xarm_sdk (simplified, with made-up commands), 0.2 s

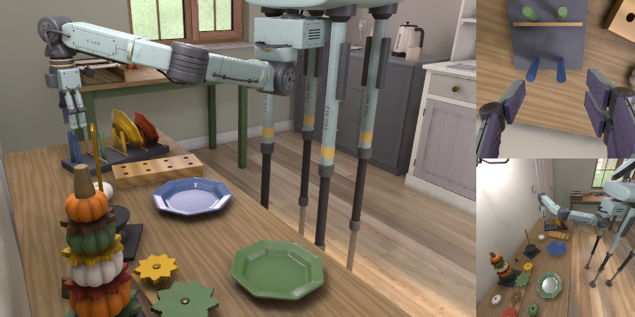R 787 -253 165, 0 1 -100, -7 100 1, 64. Base. Camera 1159 877 499, -61 -69 -38, -75 66 0
arm.set_servo_cartesian([787.1, -253.5, 165.0, 179.3, 0.1, -175.8])
arm.set_gripper_position(453)
base.move(0.0, 0.0, 0.0)

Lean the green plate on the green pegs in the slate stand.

arm.set_servo_cartesian([779.4, -207.9, 181.0, 175.8, 0.2, -176.3])
arm.set_gripper_position(170)
base.move(0.1, 0.1, 0.0)
